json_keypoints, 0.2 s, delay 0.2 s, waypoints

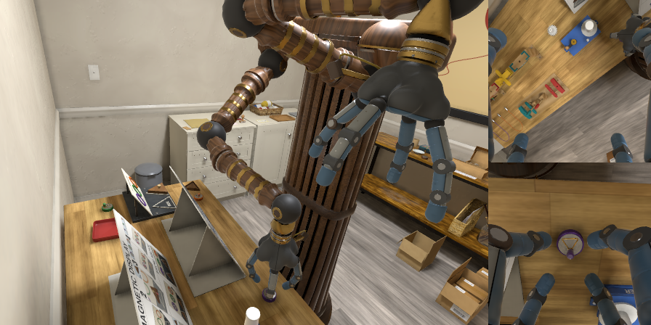R 421 292 72, 0 0 -100, 72 70 -1, 70, tips 0 -45 179, 44 0 179, 0 45 179, -44 0 179. L 490 508 581, 21 -1 -98, 0 -100 1, 195, tips 0 110 179, 110 0 179, 0 -110 179, -110 0 179. Base. Camera 898 710 772, -54 -72 -43, -82 56 10
{"right": {"points": [421.3, 293.0, 191.7, 388.5, 261.2, 72.0, 453.2, 323.8, 71.4], "thumb": [0.0, -45.0, 178.6], "index": [44.4, 0.0, 179.0], "middle": [0.1, 44.6, 179.0], "ring": [-44.5, 0.1, 178.9]}, "left": {"points": [464.4, 509.0, 698.5, 489.4, 399.9, 582.4, 490.4, 615.3, 580.1], "thumb": [0.0, 109.8, 178.8], "index": [109.9, 0.0, 178.8], "middle": [0.0, -109.9, 178.8], "ring": [-109.8, 0.0, 178.8]}, "base": [0.0, 0.0, 0.000]}

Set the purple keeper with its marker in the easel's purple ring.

{"right": {"points": [420.6, 293.5, 152.7, 392.3, 266.4, 32.8, 448.4, 320.2, 32.6], "thumb": [0.0, -39.2, 178.0], "index": [36.1, 0.0, 177.5], "middle": [0.1, 36.3, 177.6], "ring": [-36.7, 0.1, 177.4]}, "left": {"points": [464.3, 508.8, 698.5, 489.4, 399.9, 582.3, 490.4, 615.3, 580.2]}, "base": [-0.7, -0.4, 0.000]}
